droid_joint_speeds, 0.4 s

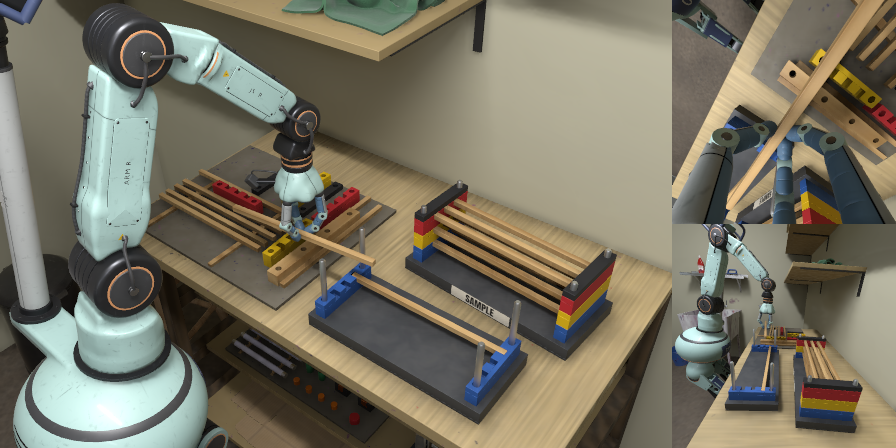R joints 9 2 123 0 47 -17, 335 -61 152, -4 -2 -100, 99 15 -4, 9, tips 0 -18 147, 7 6 146, -9 6 145. Torso joints 220. Base. Camera -426 -884 1033, 57 55 -61, 67 -74 -4

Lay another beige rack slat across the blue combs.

[0.58, 0.20, -0.29, 0.06, 0.09, -0.57, 1.00, 0.000, 0.000, 0.000, 0.001, -0.003, 0.001, -0.003, -0.001, -0.001, 0.000, 0.000, 0.000, 0.000]
